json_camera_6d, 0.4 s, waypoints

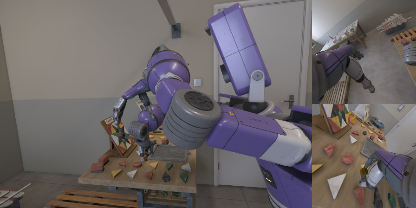R -53 288 936, 4 99 15, 31 -15 94, 10, tips 17 29 107, 18 63 108, 7 44 63, -10 42 56. L -70 51 621, 5 99 15, 99 -7 12, 96, tips 15 12 123, 21 -106 124, 4 -106 125, -13 -107 122. Base. Camera 480, -5 -99 -15
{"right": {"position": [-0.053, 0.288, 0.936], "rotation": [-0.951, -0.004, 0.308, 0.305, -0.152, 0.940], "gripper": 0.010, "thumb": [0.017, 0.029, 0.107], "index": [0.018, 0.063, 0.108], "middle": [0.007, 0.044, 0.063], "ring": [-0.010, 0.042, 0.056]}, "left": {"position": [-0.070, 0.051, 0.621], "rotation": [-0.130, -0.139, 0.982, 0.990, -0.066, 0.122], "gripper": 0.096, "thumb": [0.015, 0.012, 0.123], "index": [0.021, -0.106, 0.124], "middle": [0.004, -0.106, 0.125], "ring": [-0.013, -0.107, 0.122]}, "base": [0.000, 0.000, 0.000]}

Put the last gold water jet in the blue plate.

{"right": {"position": [-0.056, 0.223, 0.926], "rotation": [-0.951, -0.002, 0.310, 0.306, -0.153, 0.940], "gripper": 0.000, "thumb": [0.017, 0.033, 0.105], "index": [0.019, 0.057, 0.105], "middle": [0.007, 0.044, 0.063], "ring": [-0.010, 0.042, 0.056]}, "left": {"position": [-0.070, 0.051, 0.621], "rotation": [-0.130, -0.139, 0.982, 0.990, -0.066, 0.121], "gripper": 0.096, "thumb": [0.015, 0.012, 0.123], "index": [0.021, -0.106, 0.124], "middle": [0.004, -0.106, 0.125], "ring": [-0.013, -0.107, 0.122]}, "base": [0.000, 0.000, 0.000]}
